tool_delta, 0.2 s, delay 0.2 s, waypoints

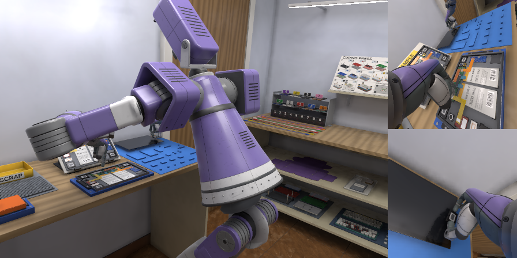R -201 488 1609, 0 100 -1, -64 1 77, 17, tips 17 24 107, 17 68 108, 6 45 66, -10 41 59. L -347 451 1074, 0 100 1, 4 1 -100, 0, tips 21 -44 80, 16 -55 126, 7 -43 74, -10 -40 66. Base. Camera 1316, 1 25 97, 100 -5 0

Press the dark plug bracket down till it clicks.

R560435498502500464485t500502499i500495498m500500500r500500500 L494559488500500499500t501499501i501505499m500500500r500499500 B500500500
